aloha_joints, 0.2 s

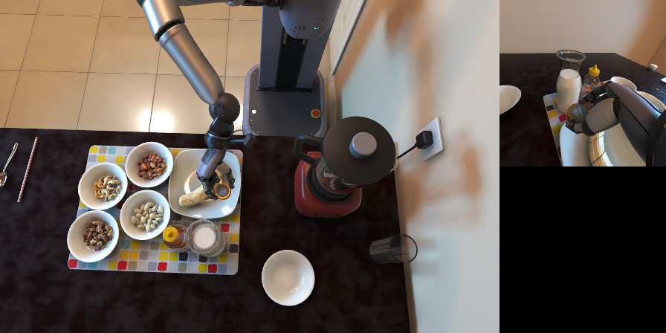R joints 135 51 37 108 54 49 -43, 607 -216 138, 51 37 -78, 62 -78 4, 22, tips 13 15 105, 12 62 105, 5 37 53, -9 36 47. Torso joints 614. Camera 786 -143 915, -30 -1 -95, -3 100 0
[2.361, 0.899, 0.654, 1.882, 0.934, 0.847, -0.752, 0.27, 0.013, 0.015, 0.105, 0.012, 0.062, 0.105, 0.005, 0.037, 0.053, -0.009, 0.036, 0.047, 0.614]

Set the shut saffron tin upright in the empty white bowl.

[2.258, 0.690, 0.733, 1.680, 1.025, 0.796, -0.760, 0.09, 0.014, 0.032, 0.102, 0.014, 0.045, 0.101, 0.005, 0.037, 0.053, -0.009, 0.036, 0.047, 0.614]
